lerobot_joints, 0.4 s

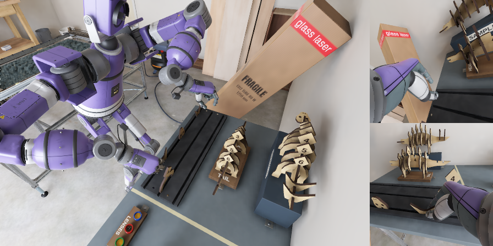R joints 119 82 -114 130 -136 26 -92, 446 -184 20, 3 59 -81, 100 -5 0, 0, tips 15 35 125, 17 52 126, 6 44 71, -10 40 63. L joints 146 18 -118 118 67 -102 131, 506 103 122, 18 24 -95, -77 -57 -29, 14, tips 15 -26 125, 15 -67 125, 7 -44 74, -10 -40 66. Torso joints 392. Base. Camera 759 -493 640, -39 60 -70, 85 52 -2
{"right_j1.pos": 118.8, "right_j2.pos": 82.0, "right_j3.pos": -114.1, "right_j4.pos": 130.4, "right_j5.pos": -135.8, "right_j6.pos": 25.9, "right_j7.pos": -92.3, "right_grip.pos": 0, "right_thumb_x.pos": 14.9, "right_thumb_y.pos": 35.4, "right_thumb_z.pos": 125.1, "right_index_x.pos": 16.9, "right_index_y.pos": 52.1, "right_index_z.pos": 125.7, "right_middle_x.pos": 6.3, "right_middle_y.pos": 43.6, "right_middle_z.pos": 70.8, "right_ring_x.pos": -9.8, "right_ring_y.pos": 40.2, "right_ring_z.pos": 63.0, "left_j1.pos": 145.8, "left_j2.pos": 18.4, "left_j3.pos": -117.9, "left_j4.pos": 117.8, "left_j5.pos": 67.1, "left_j6.pos": -101.8, "left_j7.pos": 130.8, "left_grip.pos": 15, "left_thumb_x.pos": 14.7, "left_thumb_y.pos": -26.3, "left_thumb_z.pos": 124.9, "left_index_x.pos": 15.3, "left_index_y.pos": -67.2, "left_index_z.pos": 125.0, "left_middle_x.pos": 6.6, "left_middle_y.pos": -43.7, "left_middle_z.pos": 74.1, "left_ring_x.pos": -9.7, "left_ring_y.pos": -40.2, "left_ring_z.pos": 65.6, "t1.pos": 392.4, "forward.pos": 0.0, "left.pos": 0.0, "turn_left.pos": 0.0}

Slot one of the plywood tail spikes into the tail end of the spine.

{"right_j1.pos": 125.8, "right_j2.pos": 84.3, "right_j3.pos": -108.5, "right_j4.pos": 134.0, "right_j5.pos": -121.6, "right_j6.pos": 34.8, "right_j7.pos": -98.4, "right_grip.pos": 0, "right_thumb_x.pos": 15.7, "right_thumb_y.pos": 42.8, "right_thumb_z.pos": 123.0, "right_index_x.pos": 17.0, "right_index_y.pos": 49.5, "right_index_z.pos": 124.4, "right_middle_x.pos": 6.3, "right_middle_y.pos": 43.6, "right_middle_z.pos": 68.4, "right_ring_x.pos": -9.8, "right_ring_y.pos": 41.3, "right_ring_z.pos": 61.6, "left_j1.pos": 146.0, "left_j2.pos": 22.5, "left_j3.pos": -122.1, "left_j4.pos": 128.1, "left_j5.pos": 63.7, "left_j6.pos": -99.4, "left_j7.pos": 120.6, "left_grip.pos": 14, "left_thumb_x.pos": 14.8, "left_thumb_y.pos": -26.5, "left_thumb_z.pos": 124.9, "left_index_x.pos": 15.2, "left_index_y.pos": -67.0, "left_index_z.pos": 125.0, "left_middle_x.pos": 6.6, "left_middle_y.pos": -43.9, "left_middle_z.pos": 74.2, "left_ring_x.pos": -9.7, "left_ring_y.pos": -40.2, "left_ring_z.pos": 65.7, "t1.pos": 392.4, "forward.pos": -0.2, "left.pos": -0.2, "turn_left.pos": 0.0}
